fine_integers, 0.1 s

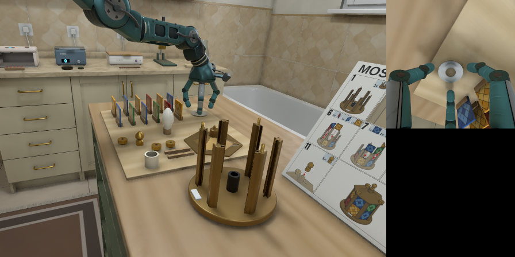R 655 -50 39, 0 0 -100, -96 29 0, 75, tips 0 -46 152, 40 23 153, -40 23 153. Base. Camera -7 -637 324, 68 63 -39, 70 -71 7
65456,-5001,3892,18718,-25229,-27,7538,0,-4594,15241,3978,2297,15267,-3992,2305,15276,0,0,0

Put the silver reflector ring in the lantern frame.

65430,-4960,2727,18715,-25243,-30,7551,0,-4590,15245,4052,2354,15272,-4013,2335,15280,4,0,3
